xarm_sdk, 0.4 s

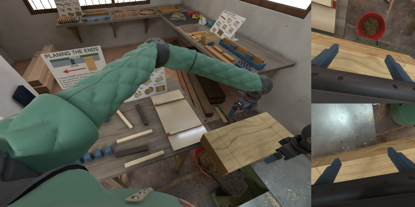R 486 -472 964, 0 0 -100, -58 82 0, 110. L 697 -323 980, 1 0 -100, 60 -80 0, 110. Base. Head 16 49. Camera 138 12 1581, 63 19 -76, 27 -96 -1
right.set_servo_cartesian([486.3, -471.6, 964.0, 179.9, 0.1, -144.6])
right.set_gripper_position(850)
left.set_servo_cartesian([697.4, -322.6, 979.6, 179.9, -0.6, 36.5])
left.set_gripper_position(850)
base.move(0.0, 0.0, 0.0)
head.move(15.9, 48.8)

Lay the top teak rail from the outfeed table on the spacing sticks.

right.set_servo_cartesian([486.6, -470.8, 964.4, 180.0, 0.1, -144.6])
left.set_servo_cartesian([696.5, -324.9, 963.7, 180.1, 0.0, 35.0])
head.move(15.8, 48.7)
